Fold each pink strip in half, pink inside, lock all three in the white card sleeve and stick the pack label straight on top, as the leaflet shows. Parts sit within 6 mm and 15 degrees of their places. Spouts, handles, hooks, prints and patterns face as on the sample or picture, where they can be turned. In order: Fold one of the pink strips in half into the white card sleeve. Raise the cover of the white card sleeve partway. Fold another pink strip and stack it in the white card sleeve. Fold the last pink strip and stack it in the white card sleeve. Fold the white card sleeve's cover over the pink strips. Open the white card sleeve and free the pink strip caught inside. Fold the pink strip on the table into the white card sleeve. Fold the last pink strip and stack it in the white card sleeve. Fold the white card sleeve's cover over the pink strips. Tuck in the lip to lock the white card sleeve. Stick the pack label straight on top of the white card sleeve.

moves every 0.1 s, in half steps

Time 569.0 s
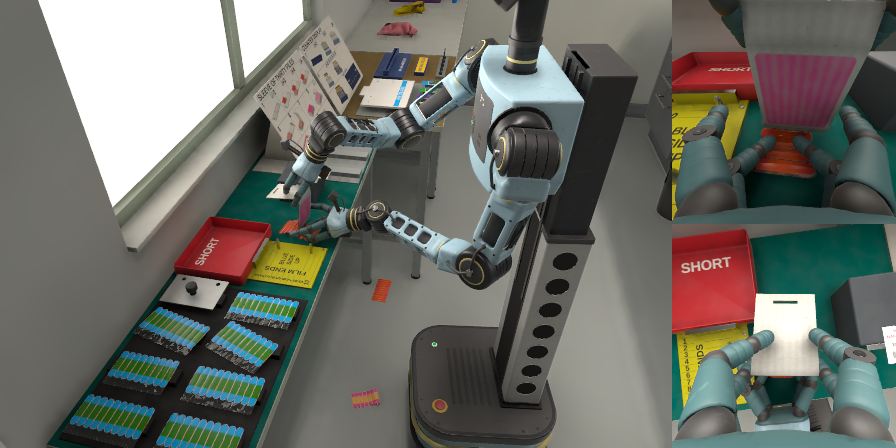C537 R467686537457588518538500593035t519483628i519534634m481539632r481463631e542664577 L472711532409530529530500595112t519566631i519434631m481484629r481519629e573686460

hold
hold
hold
R502498501t499490503r500503500
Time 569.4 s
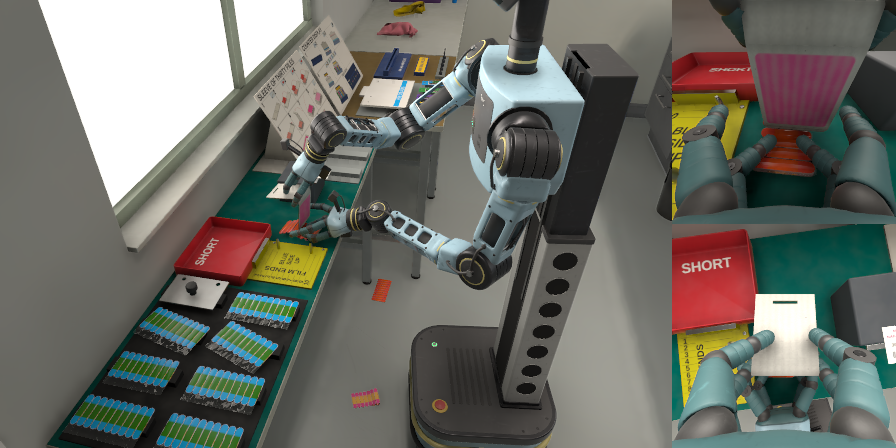C537 R467686537456588518538500593035t519483628i519534634m481539632r481464631e542664577 L472711532409530529530500595112t519566631i519434631m481484630r481522630e573686460

Rr500504499
R502496501r500506499
R502494501t500495501r500510498
R500492500t500495501i500492499r500513498
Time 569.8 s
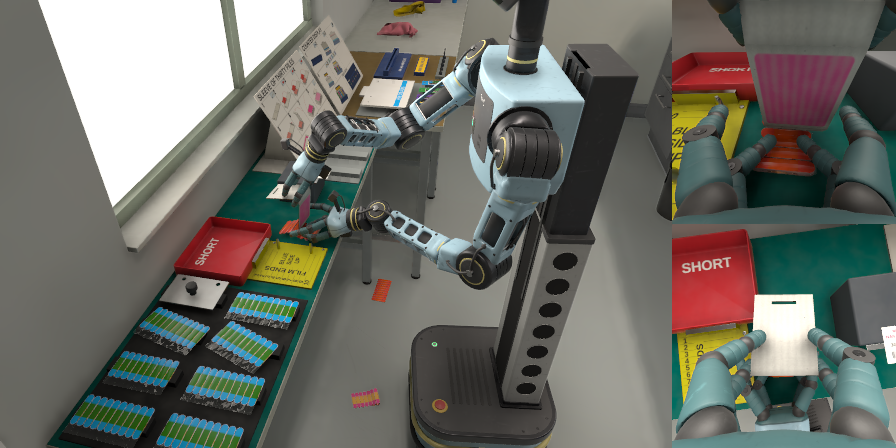C537 R467686537456588518538500593043t518473631i519533633m481539632r481462631e542664577 L472711532409530529530501595112t519566631i519434631m481484631r481523630e573686460

R500492500t501495501r500516498
hold
R502494501
Rt499504499r500504500
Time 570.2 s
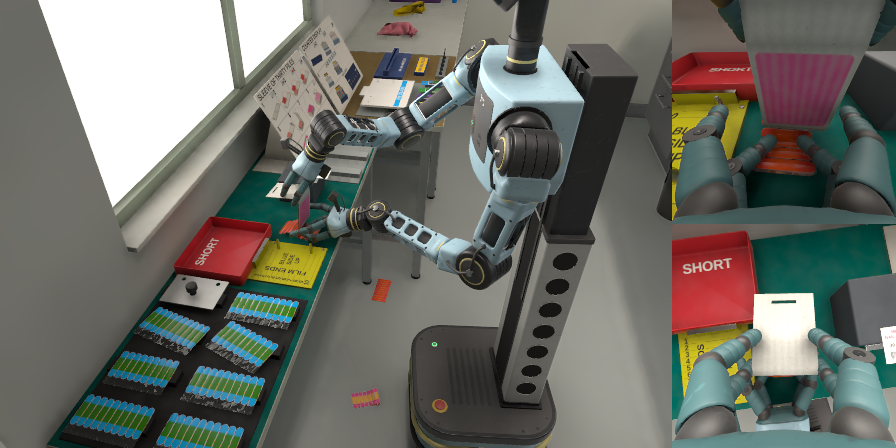C537 R467686537456588518538500593048t519469632i519533633m481540632r481463631e542664577 L472711532409530529530500595112t519566631i519434631m481484631r481523630e573686460

Rr500506500
Rr500509500
Rt500503499r500513499
Rt500501500r500517498
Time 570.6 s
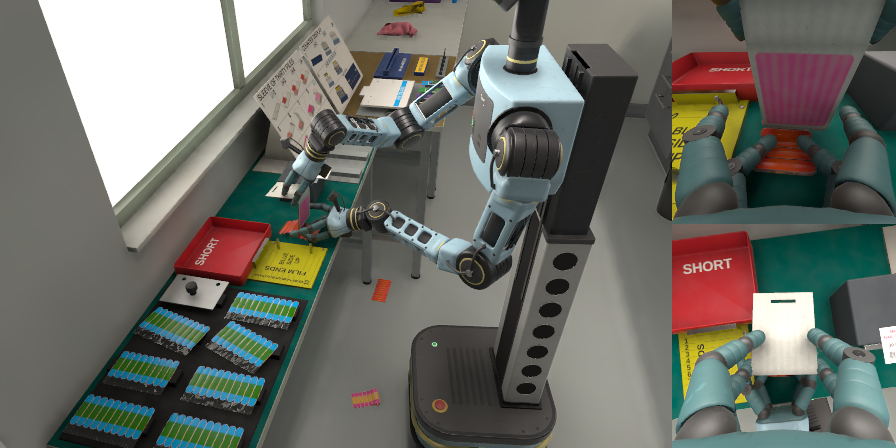C537 R467685537456588518538500593044t518473631i519533633m481540632r481462632e542664577 L472711532409530529530500595112t519566631i519434631m481484631r481523630e573686460

Rr500518498
hold
hold
hold
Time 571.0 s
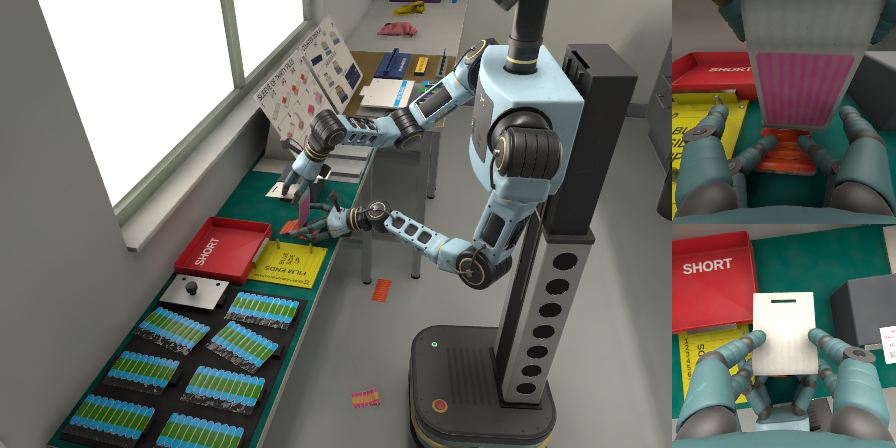C537 R467685537456588518538500593043t518474631i519533633m481541632r481463632e542664577 L472711532409530529530500595112t519566631i519434631m481484630r481523630e573686460

hold
R502496501
R502494501
R502492501
R502490501
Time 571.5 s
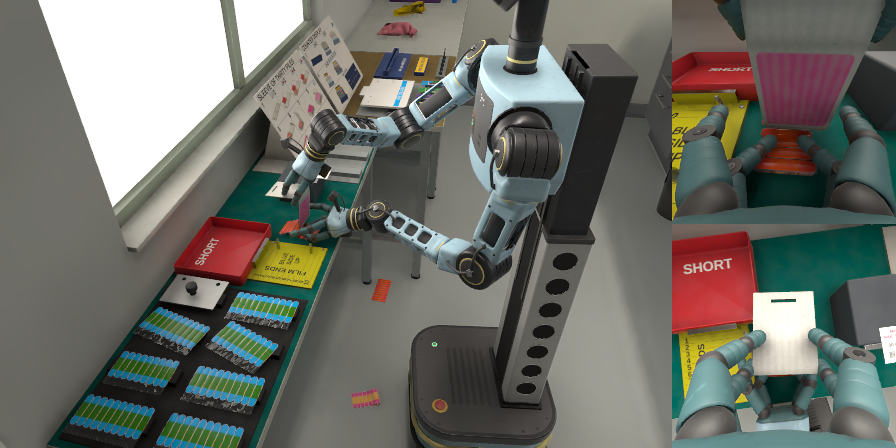C537 R467685537456588518538500593043t518474631i519533633m481541632r481463632e542664577 L472711532409530529530500595112t519566631i519434631m481485630r481523630e573686460

hold
hold
hold
hold
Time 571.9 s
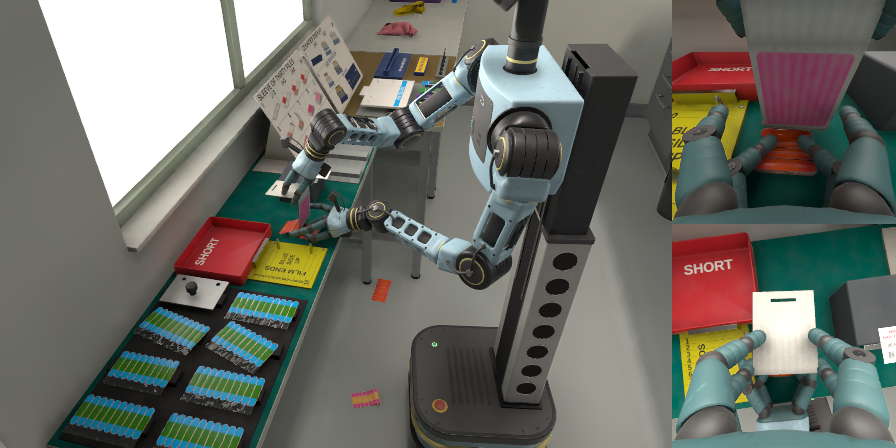C537 R467685537456588518538500593043t518474631i519533633m481542632r481463632e542664577 L472711533409530529530500595112t519566631i519434631m481485630r481523630e573686460

hold
hold
hold
hold
R502492501
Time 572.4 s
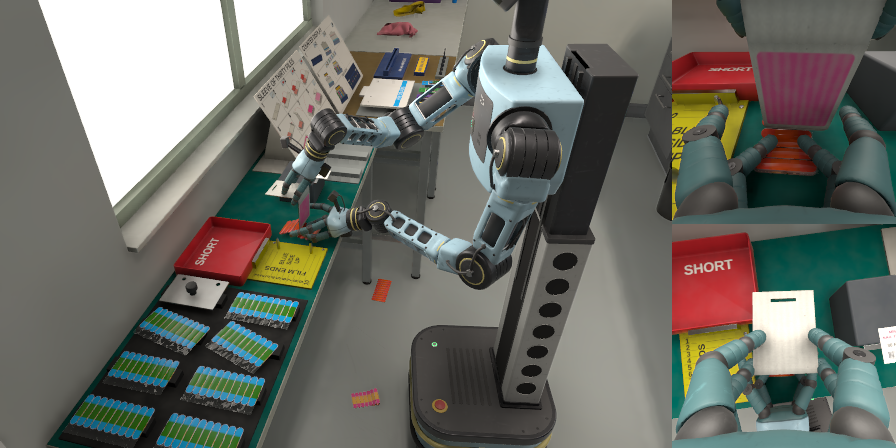C537 R467685537456588518538500593043t518474631i519533633m481542632r481463632e542664577 L472711533409530529530500595112t519566631i519434631m481485630r481524630e573686460

R502490501
R502488501
Rt500499500r500505498
R502490499t501498500r500506498
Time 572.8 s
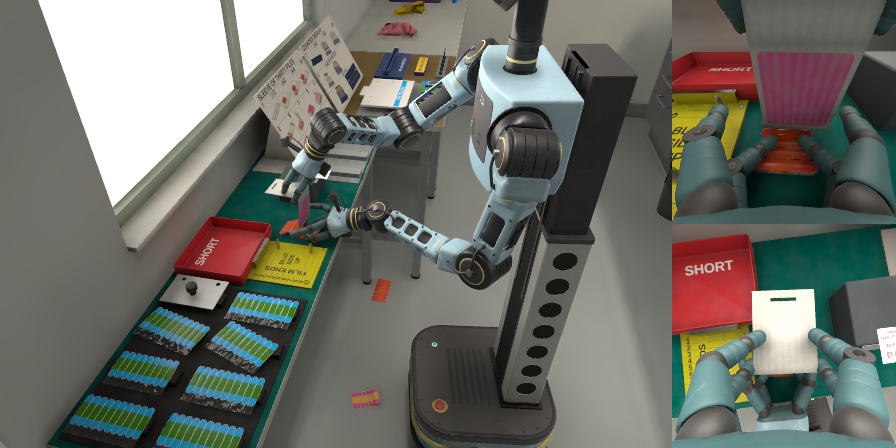C537 R467684537456588518537500593043t518474631i519533633m481542632r481462632e541663577 L472711533409530529530500595112t519566631i519434631m481485630r481524630e573686460

Rt501497500
Ri500493499r500511498
Rr500515498
Rt500501500
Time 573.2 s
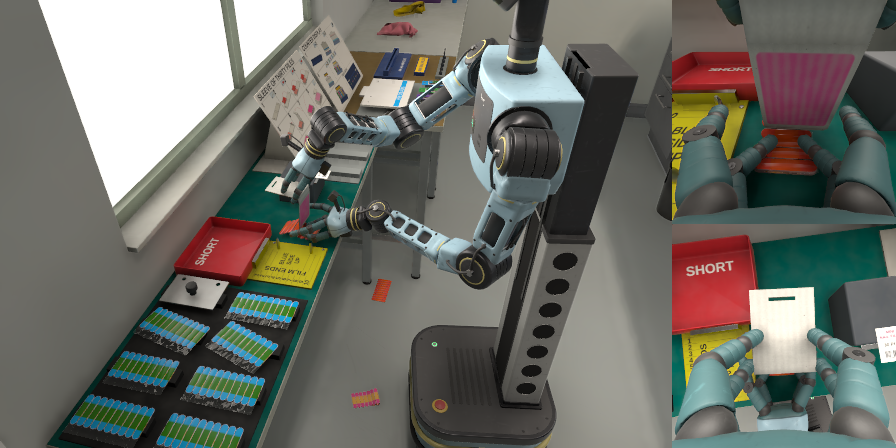C537 R467683537456588518538500593045t519471631i519533633m481542632r481460631e541663577 L472711533409530529530500595112t519566631i519434631m481485630r481524630e573686460

hold
hold
hold
hold
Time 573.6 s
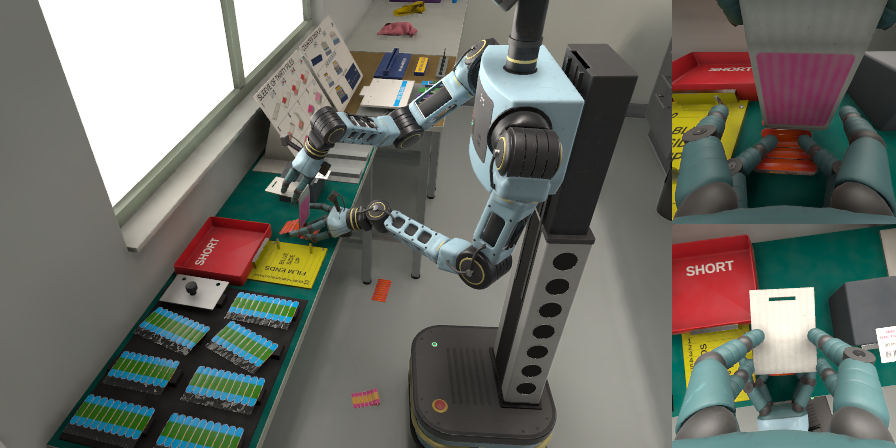C537 R467684537456588518538500593044t519472631i519533633m481543632r481461631e541663577 L472711533409530528530500595112t519566631i519434631m481485630r481524630e573686460

hold
hold
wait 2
R502502501
R502508499
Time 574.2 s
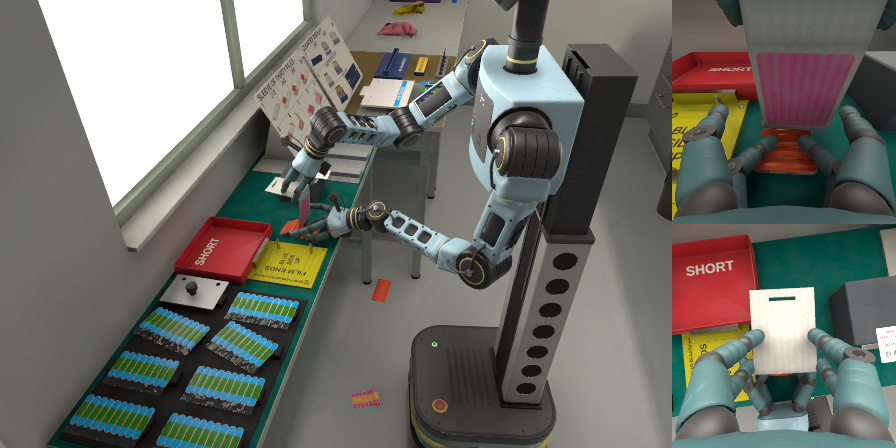C537 R467684537456588518538500593044t519472631i519533633m481543632r481461631e541663577 L472711533409530528530500595112t519566631i519434631m481485630r481524630e573686460

R504514499
R504516499
R504518499t499501500
R502518499i500492499
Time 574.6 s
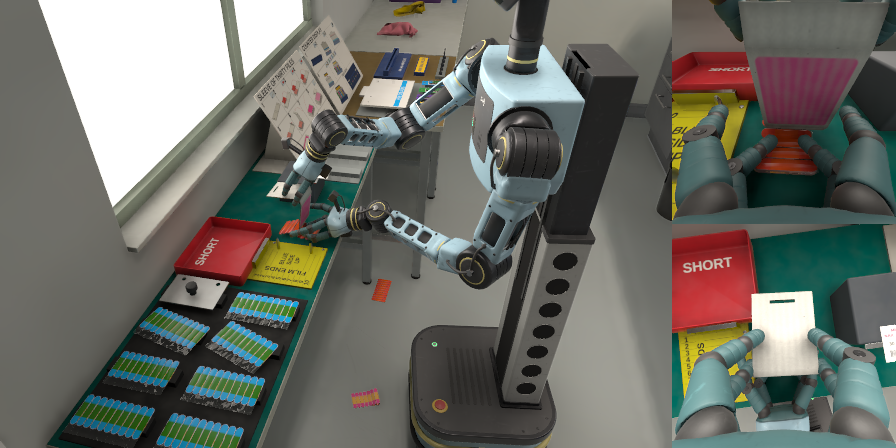C537 R467686537456588518538500593044t519472631i519533633m481542632r481463631e542664577 L472711533409530529530500595112t519566631i519434631m481485630r481524630e573686460

Rr500511499
hold
hold
hold
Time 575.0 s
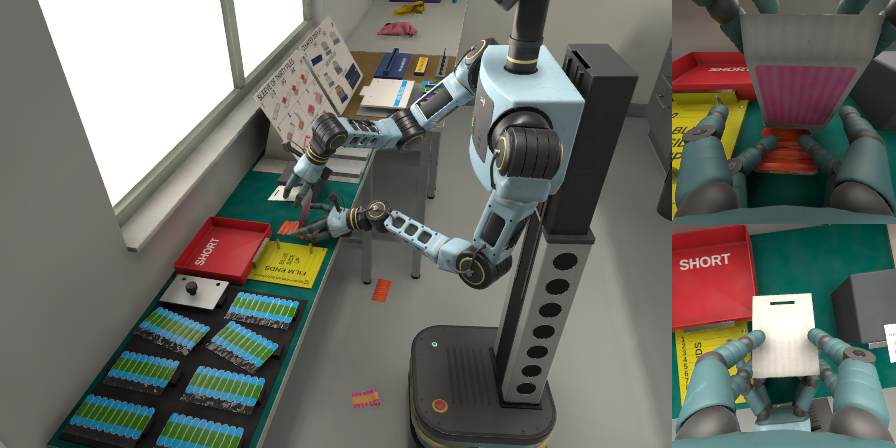C537 R467687537457588518538500593044t518473631i519533633m481541632r481464630e543665577 L472711533409530529530500595112t519566631i519434631m481485630r481524631e573686460

hold
Lt500509496m500494502
Lt500516491m500491502
Lt500515492m500488503
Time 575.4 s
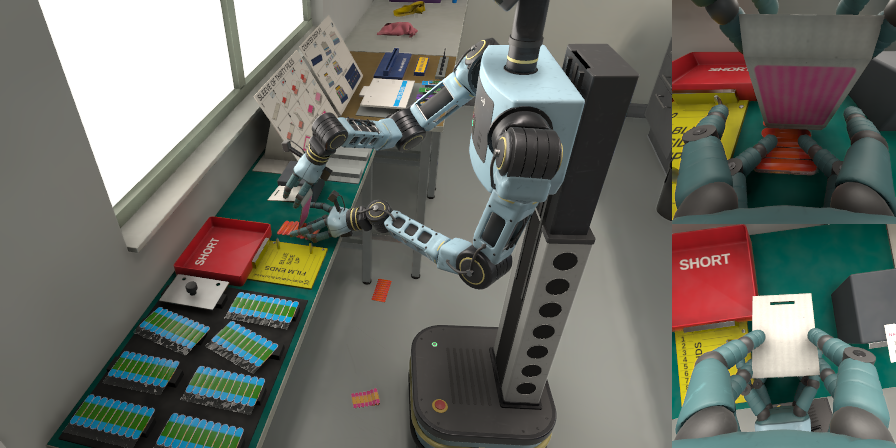C537 R467687537457588518538500593044t518473631i519533633m481541632r481464630e543665577 L472711533409530529530500595112t519573628i519434631m481484630r481524630e573686460

Lm500486503
Lm500485503r500501501
Lm500485503r500499501
Lr500498501
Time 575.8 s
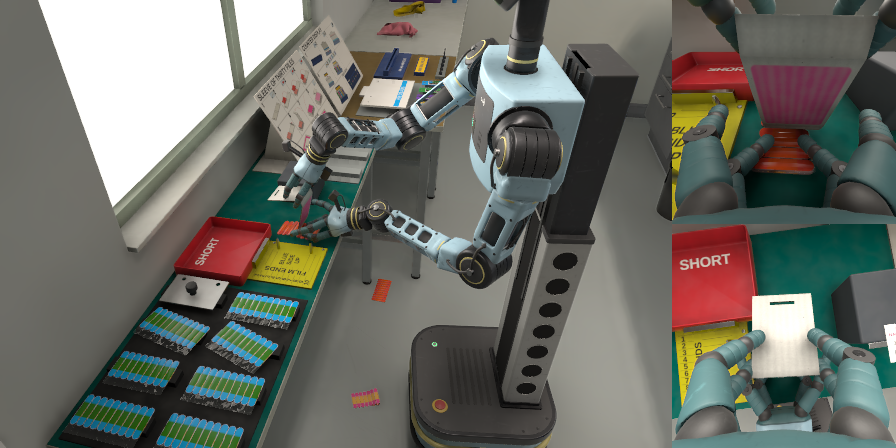C537 R467687537457588518538500593043t518473631i519533633m481540632r481464631e543665577 L472711533409530529530500595112t519582623i519434631m481481631r481523631e573686461

hold
hold
hold
hold
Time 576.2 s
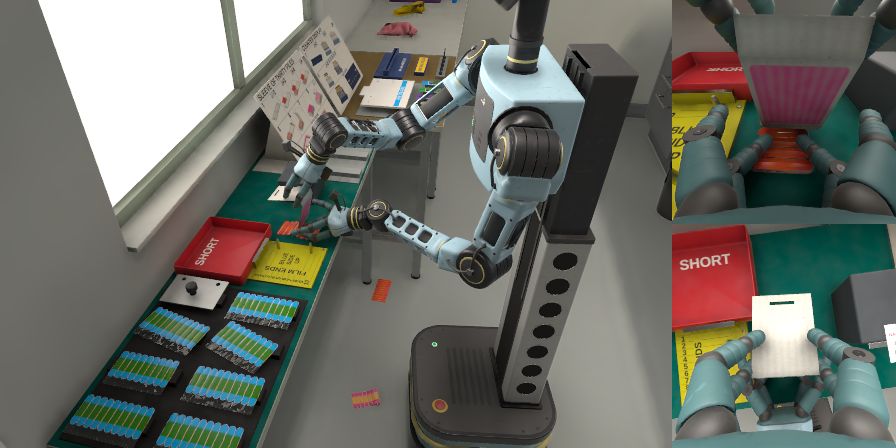C537 R467687537457588518538500593043t518473631i519532633m481540632r481464631e543665577 L472711533409530529530500595112t519582623i519434631m481479632r481522631e573686461

hold
hold
hold
R503500503498500501500
